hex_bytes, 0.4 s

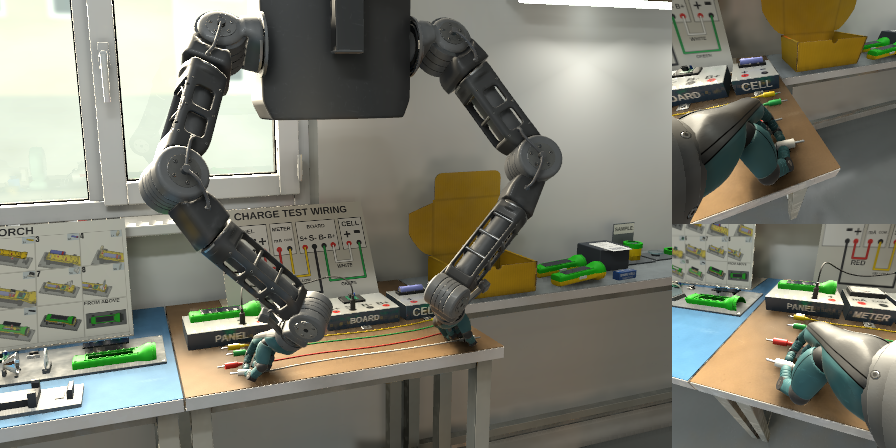R -193 547 1166, -51 85 -14, -28 -1 96, 0, tips 18 43 104, 18 65 106, 7 45 63, -10 43 56. L 298 547 1339, 49 86 16, 31 0 -95, 0, tips 18 -36 105, 19 -57 107, 7 -45 63, -10 -43 56. Base. Camera 543, 0 19 98, 100 2 0

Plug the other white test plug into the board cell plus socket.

888805713800800800FFF8027F980F7FF80A80A80080080080080080088780371C800800800FFF7F582181D7F37E78118007F47F38007F47F4800800800
